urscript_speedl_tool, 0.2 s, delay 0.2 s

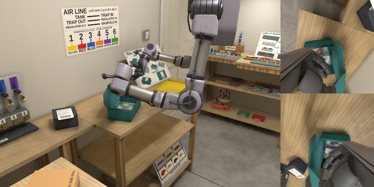R -74 425 1359, -72 6 -69, 11 99 -3, 26, tips 14 23 123, 22 65 125, 5 64 124, -11 41 61, -27 38 55. L -127 425 1165, -25 6 97, -12 -99 3, 26, tips 15 -23 124, 22 -65 125, 5 -64 124, -11 -41 61, -27 -38 56. Base. Camera 638, 0 38 93, 100 0 0

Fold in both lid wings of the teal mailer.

speedl(in_tool([0.032, -0.009, -0.038, -0.29, 0.44, 0.93]), a=5) # right
rq_move(94) # right
set_thumb([-0.004, -0.036, -0.001]) # right
set_index([0.004, 0.034, -0.001]) # right
set_middle([0.000, 0.040, 0.000]) # right
set_ring([0.000, 0.000, 0.000]) # right
set_little([0.000, 0.000, 0.000]) # right
speedl(in_tool([0.030, 0.008, -0.035, 0.28, 0.44, -0.95]), a=5) # left
rq_move(95) # left
set_thumb([0.000, 0.036, -0.001]) # left
set_index([0.004, -0.038, -0.001]) # left
set_middle([0.000, -0.040, 0.000]) # left
set_ring([0.000, 0.000, 0.000]) # left
set_little([0.000, 0.000, 0.000]) # left
set_base([0.000, 0.000, 0.00])
